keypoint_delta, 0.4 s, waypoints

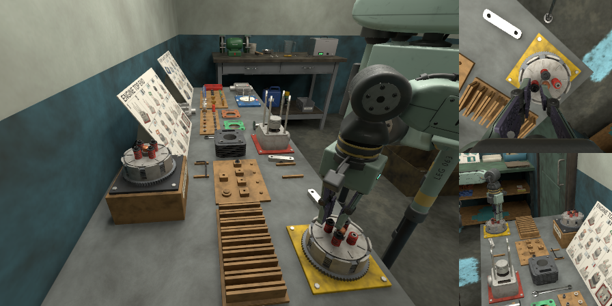R 211 329 313, 0 100 0, 69 0 -72, 18. Base. Camera 431, 0 51 86, 100 -1 0

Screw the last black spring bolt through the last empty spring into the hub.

R495494510497500502503500496 B500500500
